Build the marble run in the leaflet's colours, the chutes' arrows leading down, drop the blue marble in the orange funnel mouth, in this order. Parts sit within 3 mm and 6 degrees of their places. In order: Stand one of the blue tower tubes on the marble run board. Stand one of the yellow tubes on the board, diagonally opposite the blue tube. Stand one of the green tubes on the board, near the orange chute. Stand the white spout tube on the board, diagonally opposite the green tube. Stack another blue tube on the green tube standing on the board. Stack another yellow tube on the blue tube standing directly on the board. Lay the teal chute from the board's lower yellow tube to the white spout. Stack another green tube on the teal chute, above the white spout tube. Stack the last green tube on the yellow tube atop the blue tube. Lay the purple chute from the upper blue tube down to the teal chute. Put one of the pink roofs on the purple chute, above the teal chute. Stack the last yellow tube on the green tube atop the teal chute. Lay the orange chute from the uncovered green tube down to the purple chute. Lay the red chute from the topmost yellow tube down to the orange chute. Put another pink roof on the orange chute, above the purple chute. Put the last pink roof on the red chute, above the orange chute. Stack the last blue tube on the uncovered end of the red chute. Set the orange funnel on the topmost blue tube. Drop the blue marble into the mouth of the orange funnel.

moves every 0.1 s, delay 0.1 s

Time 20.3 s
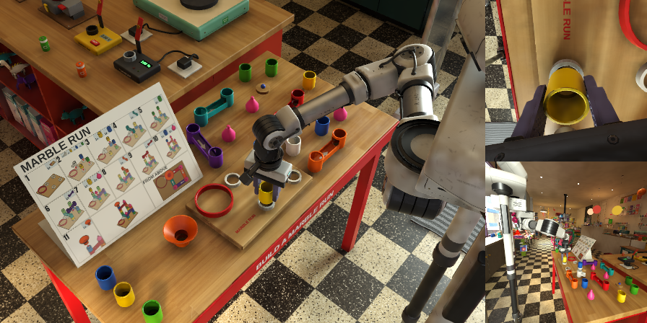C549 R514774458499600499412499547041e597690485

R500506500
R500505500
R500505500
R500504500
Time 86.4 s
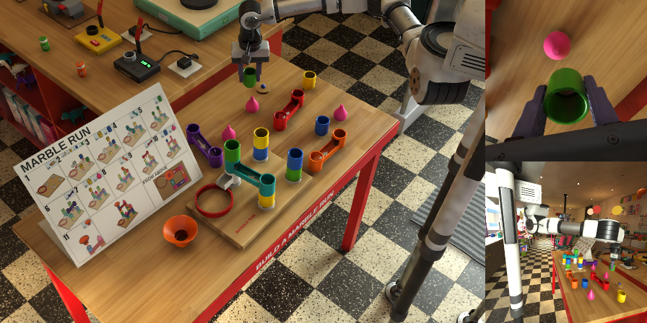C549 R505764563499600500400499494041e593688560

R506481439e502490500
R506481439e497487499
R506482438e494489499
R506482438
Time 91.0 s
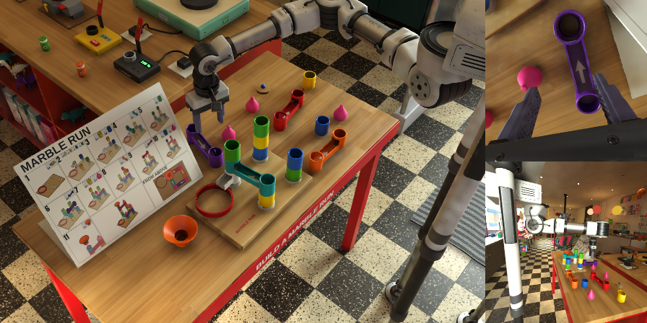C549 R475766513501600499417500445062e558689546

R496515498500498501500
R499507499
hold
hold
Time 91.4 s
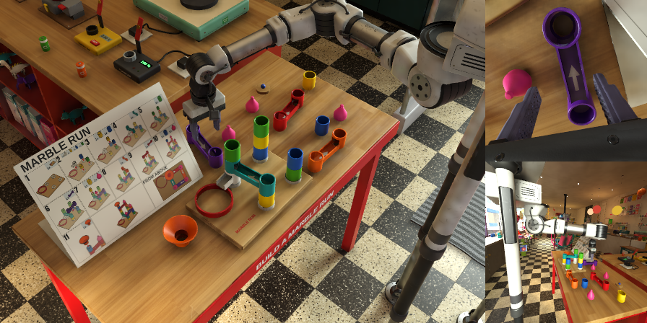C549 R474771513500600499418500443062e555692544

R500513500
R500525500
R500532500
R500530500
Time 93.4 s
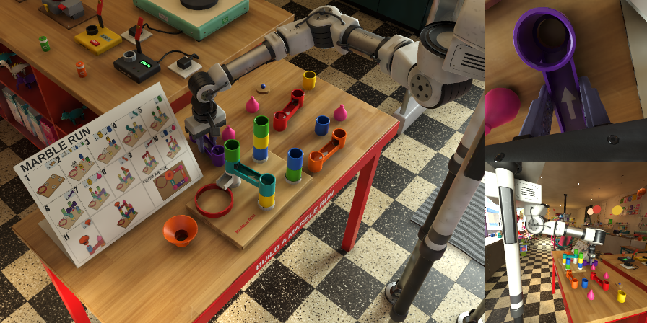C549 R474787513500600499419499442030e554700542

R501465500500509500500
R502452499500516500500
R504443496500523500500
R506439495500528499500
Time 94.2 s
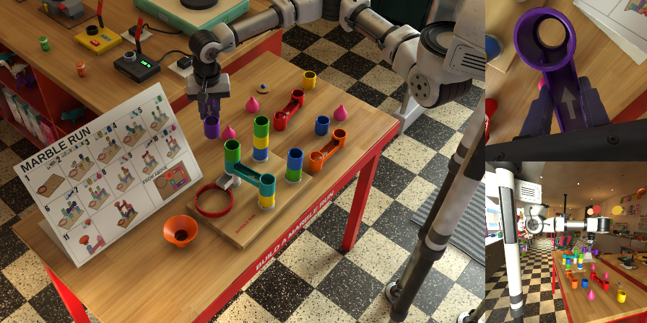C549 R478749509500600500400500495030e560681547

R529471476500521499500
R527480478500516499500
R522489482499511499500
R517497487499506500500
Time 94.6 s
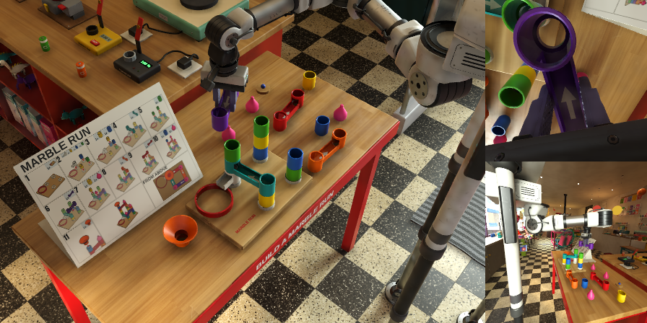C549 R489736502500600500403500524030e565673549

R510501493499503500500
R504502497
hold
hold
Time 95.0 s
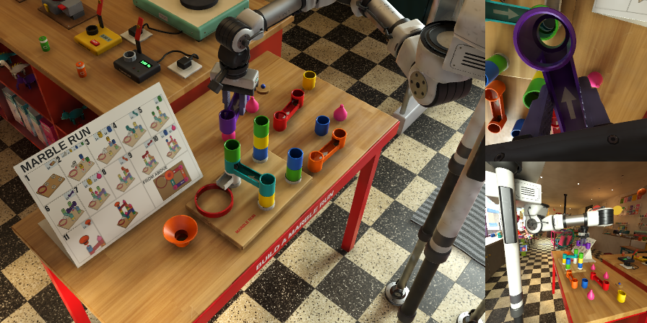C549 R495734497500600499405500532030e567672550

hold
B496501500
B484504500
B468507500
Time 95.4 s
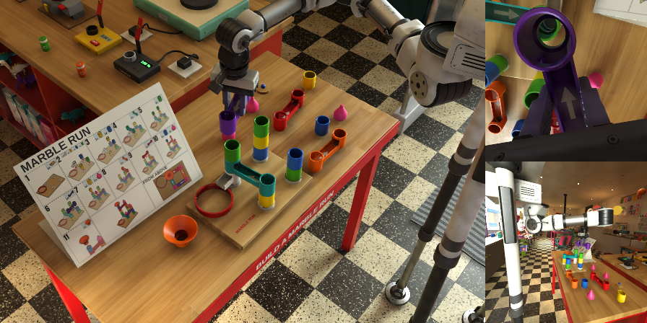C549 R495735497500600499405500532030e567672550

R502497498 B455510500
B449511500
B452511500
B462509500
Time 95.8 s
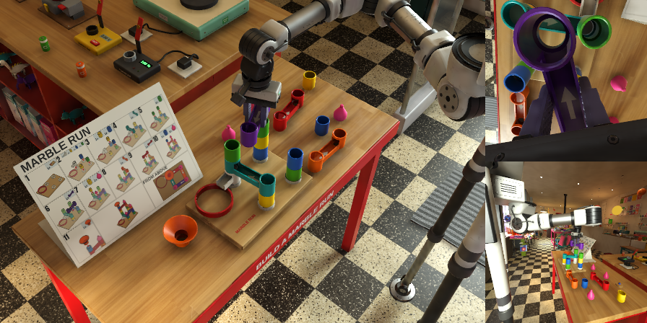C549 R510734484500600499405500532030e580672539

B477505500
hold
hold
hold
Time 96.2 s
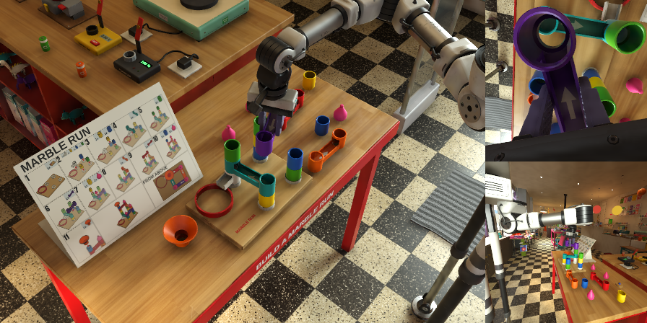C549 R517734478500600499405500532030e589672532

hold
hold
hold
hold
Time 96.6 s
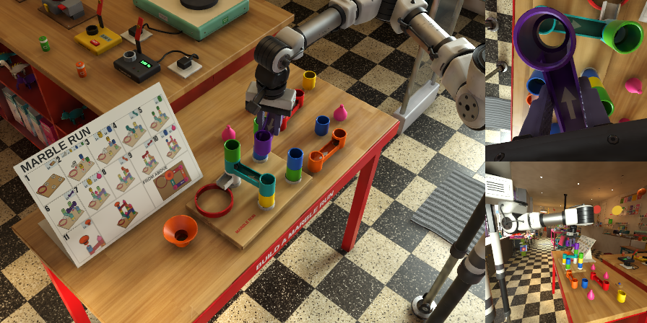C549 R516734479500600499405500532030e588672532

hold
hold
R508510493500508500500
R515522487500517500500
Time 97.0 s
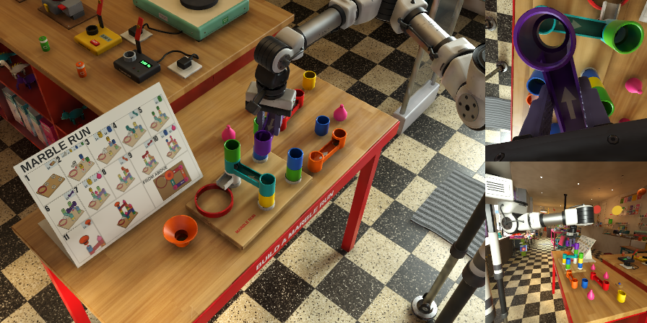C549 R516734479500600499405500532030e588672532

R519529483500523500500
R519529484500525500500
R514525488500519500500
R508519493500511500500
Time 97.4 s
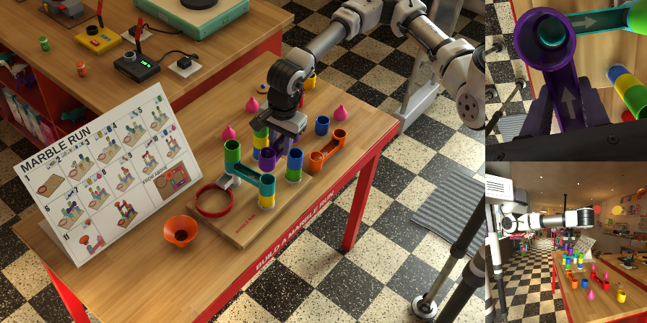C549 R524746472499600499421500561030e589676533

R504510497
R502504499
hold
hold
R499505500
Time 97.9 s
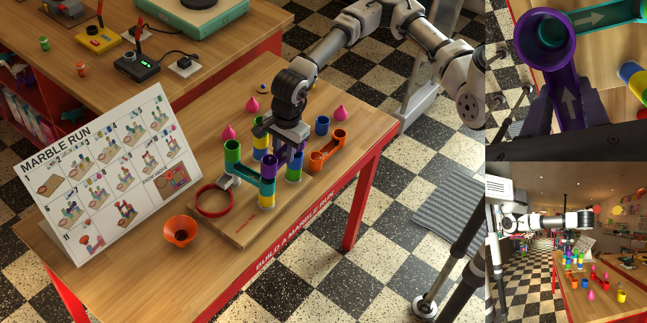C549 R525750470499600499425500566030e589678533

R499510500
R499511500
R499509500
R500507500
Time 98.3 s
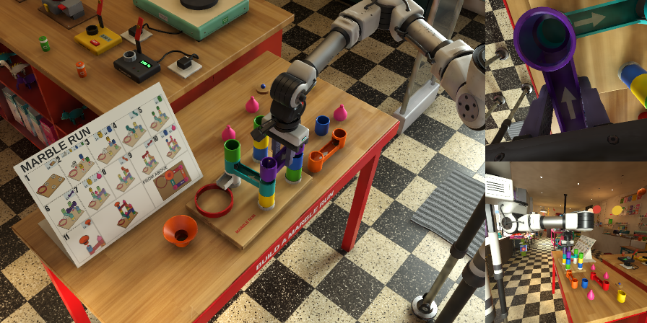C549 R525752470500600499425500566030e588679533

R500506500
R500505500
R500505500500501500500
R500504500
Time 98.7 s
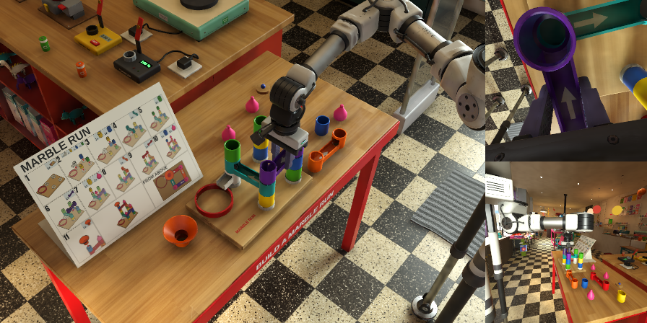C549 R525756470500600499425500566030e588681533

R500503500
R500502500
hold
hold
R500500500
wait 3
R500500500500500500538
hold
hold
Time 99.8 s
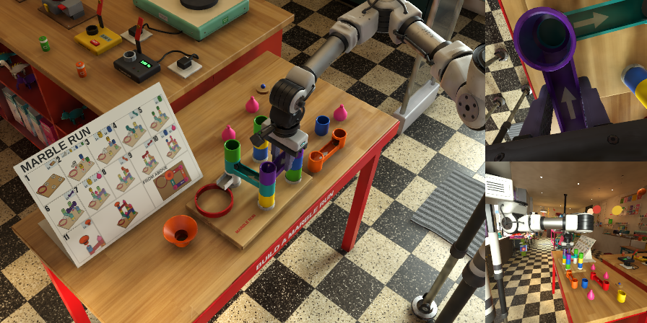C549 R525757470500600499425500566030e588681533

hold
hold
hold
hold
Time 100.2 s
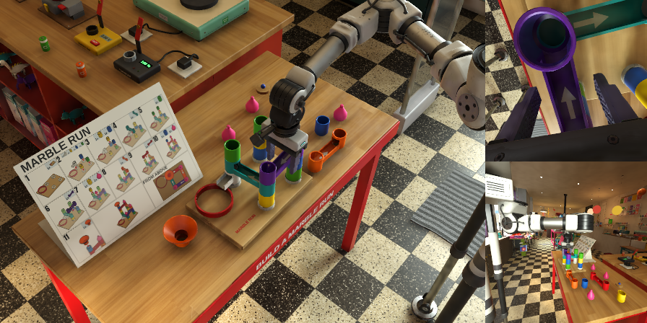C549 R525757470500600499425500566068e588681533

hold
R500495500
R500484500
R496473503
R487467511
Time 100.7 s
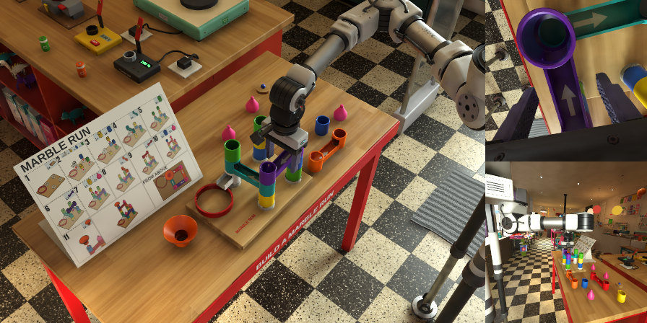C549 R525754470500600499425500566068e588680533

R475471521
R462482531
R454493538
R451500541
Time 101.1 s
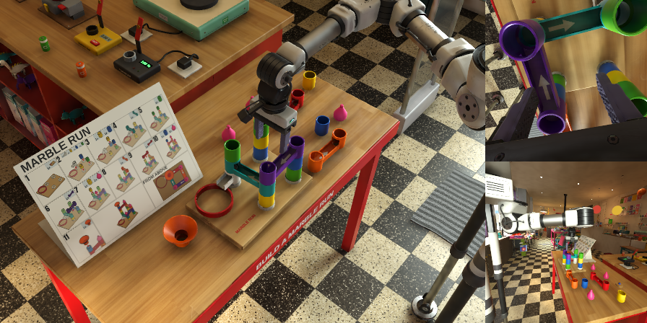C549 R515743479500600499425500566068e587675532

R453505543
R457510546
R464517549
R473526550
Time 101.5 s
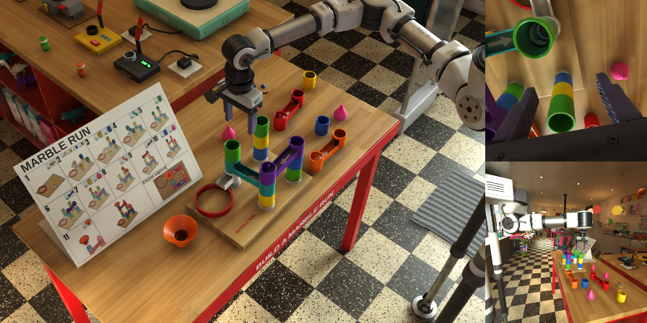C549 R496745496501600499425502566068e579678528

R484534549
R494537545
R500537538
R502534530
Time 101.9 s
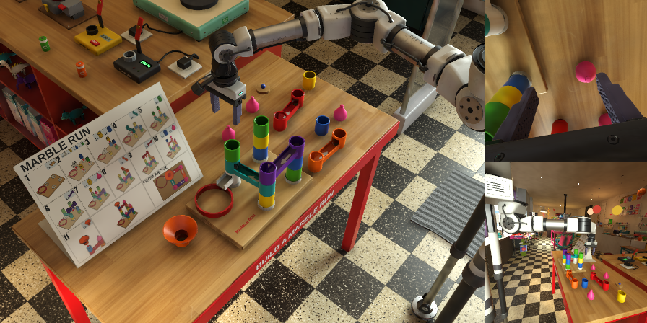C549 R489758515501600498425502566068e576686526

R502529522
R501522514
R501515508
R500508503
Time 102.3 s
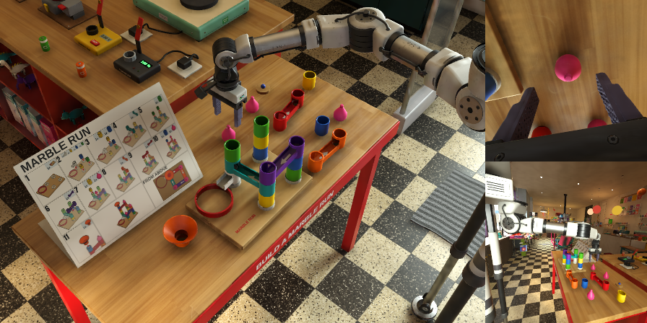C549 R489769525501600499425502566068e577692526

hold
hold
hold
R500512500
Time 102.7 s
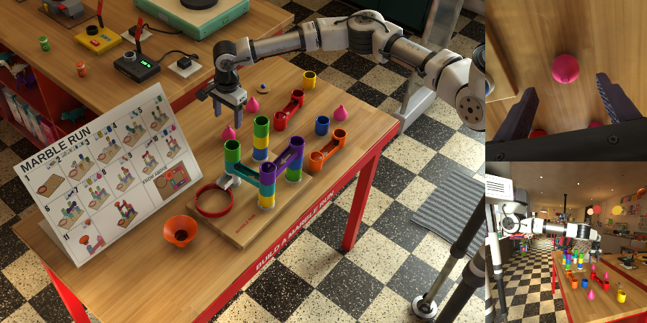C549 R489772526501600499425501566068e577693526

R500525499
R500533499
R500531500
R501523500
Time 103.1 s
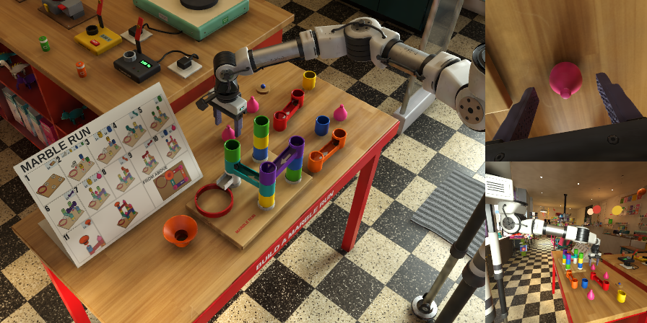C549 R489780525501600499425501566068e576698525

R500515500
hold
R500502500
hold
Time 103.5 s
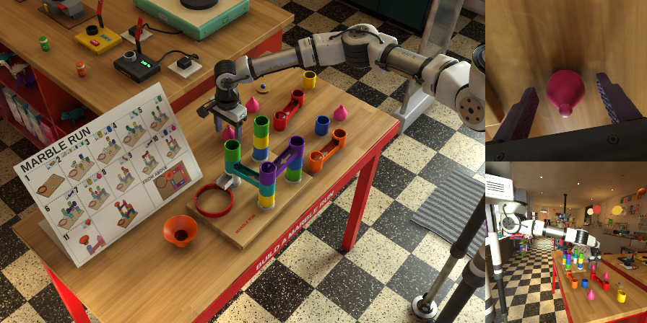C549 R489787525501600499425502566068e575701523

hold
R500500500500500500460
R500500500500500500460
R500500500500500500460
hold
R500500500500500500460
R500500500500500500460
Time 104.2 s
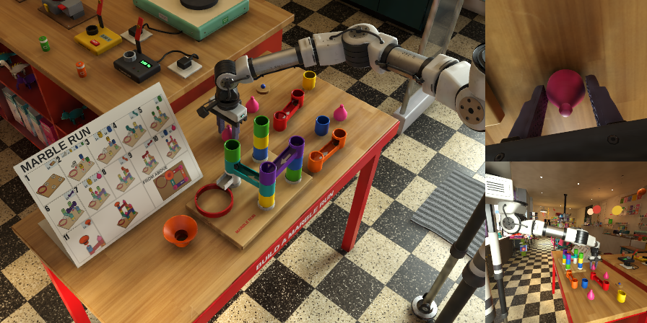C549 R489787525501600499425501566041e575701523

hold
hold
R500493500
R500479500
R500462500
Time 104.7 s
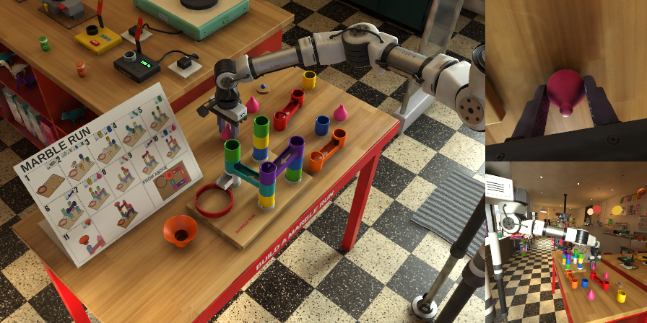C549 R489786525501600499425501566040e575701523

R500448500
R501440498
R502436494
R506437486
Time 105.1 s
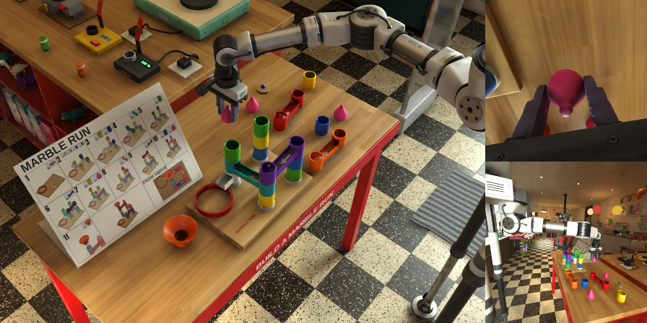C549 R489764525500600499425501566040e577690527

R509441476
R514450465
R518461454e511479504
R521474446e509485503
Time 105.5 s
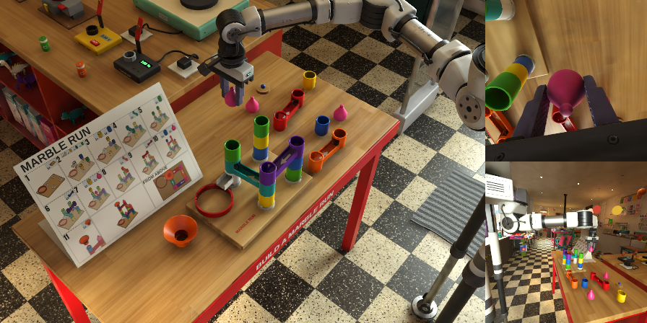C549 R494740514500600500425500566040e582677529

R523486441e505489501
R524495438e500493499
R524500437
R524504439
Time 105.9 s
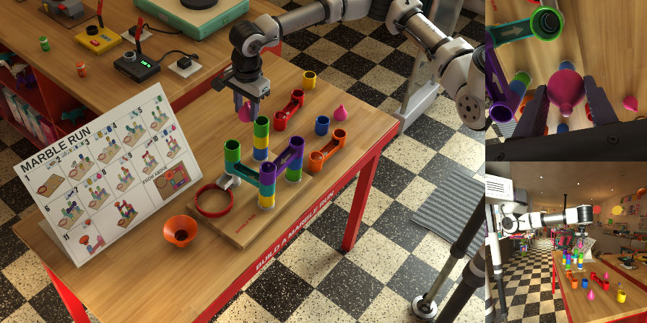C549 R504734490500600500425500566040e584671530

R523506442
R520506449
R516506458
R512508468
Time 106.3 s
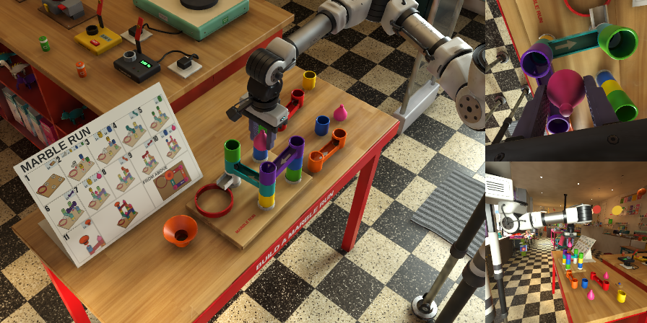C549 R513736468500600500425500566040e580670527

R508509478
R505508487
hold
hold
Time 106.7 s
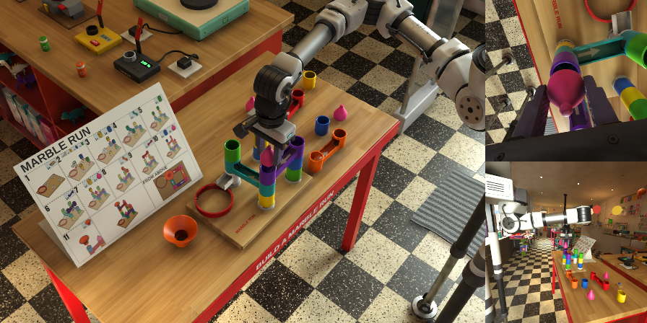C549 R516739460500600500425500566040e577671525

hold
R500505499
R500510499
R500511499
R500508500
